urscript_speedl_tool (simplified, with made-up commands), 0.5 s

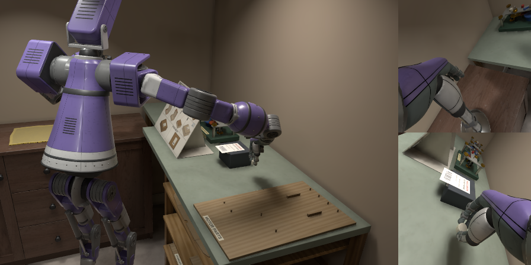R 255 626 1193, 1 100 1, -9 -1 100, 14, tips 15 30 124, 24 59 126, 6 59 125, -10 43 56. L -473 478 1752, 0 100 0, -23 0 -97, 96, tips 15 12 123, 21 -106 124, 4 -106 125, -13 -107 122. Base. Camera 725, 2 39 92, 100 -4 0

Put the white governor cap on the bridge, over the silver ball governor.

right: speedl(in_tool([-0.044, 0.227, -0.064, 0.00, 0.02, -0.93]), a=5)
right: rq_move(254)
right: set_thumb([0.000, 0.002, 0.000])
right: set_index([-0.001, -0.002, -0.002])
right: set_middle([0.000, -0.001, -0.002])
right: set_ring([0.000, 0.000, 0.000])
left: speedl(in_tool([0.000, 0.000, 0.000, 0.00, 0.00, 0.00]), a=5)
left: rq_move(0)
left: set_thumb([0.000, 0.000, 0.000])
left: set_index([0.000, 0.000, 0.000])
left: set_middle([0.000, 0.000, 0.000])
left: set_ring([0.000, 0.000, 0.000])
set_base([0.000, 0.000, 0.000])
